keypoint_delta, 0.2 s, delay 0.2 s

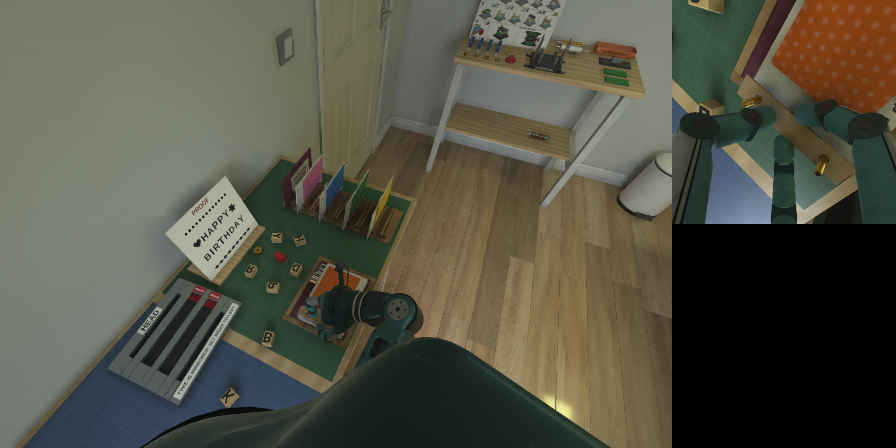R -38 718 283, -45 88 16, 81 47 -35, 21, tips 0 -16 151, 17 10 152, -18 10 152. Base. Head -52 52. Camera 768, 0 78 62, 100 0 0

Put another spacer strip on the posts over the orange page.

R500504500494497503507505498t500494502i503502501m498501500 B500500500
